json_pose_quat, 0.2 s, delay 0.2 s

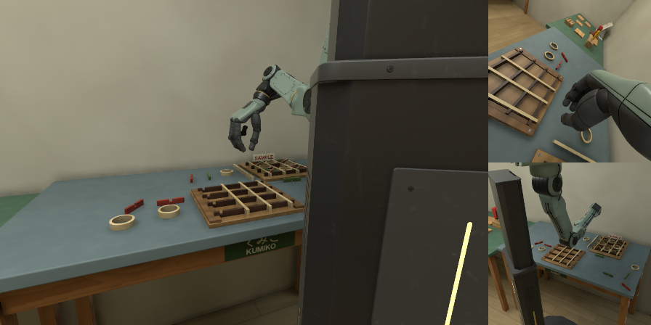R 438 297 143, 2 -4 -100, -51 86 -5, 15, tips 19 39 149, 31 73 150, 8 73 150, -13 48 79. Base. Camera -403 154 278, 96 17 -22, 18 -98 0
{"arm": {"position": [0.438, 0.297, 0.143], "rotation": [0.006, -0.265, 0.964, -0.023], "gripper": 0.015, "thumb": [0.019, 0.039, 0.149], "index": [0.031, 0.073, 0.150], "middle": [0.008, 0.073, 0.150], "ring": [-0.013, 0.048, 0.079]}, "base": [0.000, 0.000, 0.000]}

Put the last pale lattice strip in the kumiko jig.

{"arm": {"position": [0.533, 0.323, 0.144], "rotation": [0.006, -0.266, 0.964, -0.012], "thumb": [0.020, 0.038, 0.148], "middle": [0.008, 0.073, 0.149]}}
